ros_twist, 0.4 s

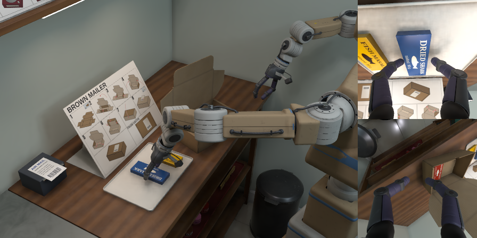R 476 -86 140, 21 42 -89, 14 88 45, 34, tips 0 -25 146, 0 25 147. L 525 471 31, 35 12 -93, -30 95 0, 60, tips 0 38 146, 0 -38 147. Base. Camera -350 1149 1058, 59 -55 -58, -68 -73 0

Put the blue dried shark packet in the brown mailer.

right_twist: {linear: {x: 0.000, y: 0.000, z: 0.000}, angular: {x: 0.00, y: 0.00, z: 0.00}}
right_gripper: {position: 0.034}
right_thumb: {thumb_x: 0.000, thumb_y: 0.000, thumb_z: 0.000}
right_index: {index_x: 0.000, index_y: 0.000, index_z: 0.000}
left_twist: {linear: {x: 0.001, y: -0.001, z: -0.020}, angular: {x: 0.00, y: 0.00, z: 0.00}}
left_gripper: {position: 0.036}
left_thumb: {thumb_x: 0.000, thumb_y: -0.033, thumb_z: -0.005}
left_index: {index_x: 0.000, index_y: 0.030, index_z: -0.008}
cmd_vel: {linear: {x: 0.000, y: 0.000}, angular: {z: 0.000}}
